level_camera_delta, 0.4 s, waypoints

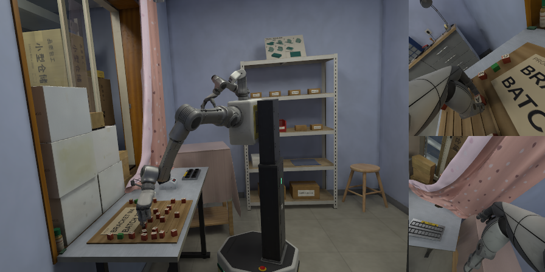R 33 114 2152, 0 100 0, -91 0 42, 104, tips 9 -10 133, 25 112 135, 7 113 135, -11 113 131. L -317 557 1176, 0 100 0, 4 0 100, 8, tips 16 -33 134, 17 -66 135, 7 -48 75, -11 -44 66. Base. Camera 598, -1 14 99, 100 7 0

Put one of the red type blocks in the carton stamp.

R500500500500500500500t500500500 L504461514499509499492t502480493i503518493m500500495r500498495 B500500500
